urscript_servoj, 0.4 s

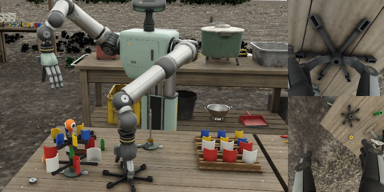R joints 143 32 -141 95 -70 41 72, 552 -293 1133, -1 -1 -100, 37 93 -1, 126, tips 0 -75 145, 23 74 147, 0 74 147, -23 74 147. L joints 91 7 -132 33 -64 35 -12, 709 222 854, 0 0 -100, 73 68 -1, 25, tips 0 23 129, 23 -103 129, 0 -19 130, -23 -102 129. Torso joints 740. Base. Camera 1668 764 1550, -85 -42 -31, -44 90 1
servoj([2.4916, 0.5611, -2.4677, 1.6632, -1.2158, 0.7073, 1.2601]) # right
rq_move(0) # right
set_thumb([0.000, -0.075, 0.145]) # right
set_index([0.023, 0.074, 0.147]) # right
set_middle([0.000, 0.074, 0.147]) # right
set_ring([-0.023, 0.074, 0.147]) # right
servoj([1.5818, 0.1137, -2.3104, 0.5810, -1.1150, 0.6081, -0.2144]) # left
rq_move(205) # left
set_thumb([0.000, 0.023, 0.129]) # left
set_index([0.023, -0.103, 0.129]) # left
set_middle([0.000, -0.019, 0.130]) # left
set_ring([-0.023, -0.102, 0.129]) # left
set_torso([0.740])
set_base([0.000, 0.000, 0.0000])

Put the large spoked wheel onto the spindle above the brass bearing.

servoj([1.5863, 0.1301, -2.3000, 0.6001, -1.1165, 0.5946, -0.2172]) # left
rq_move(243) # left
set_thumb([0.000, 0.018, 0.126]) # left
set_index([0.023, -0.096, 0.134]) # left
set_middle([0.000, -0.009, 0.126]) # left
set_ring([-0.023, -0.096, 0.134]) # left
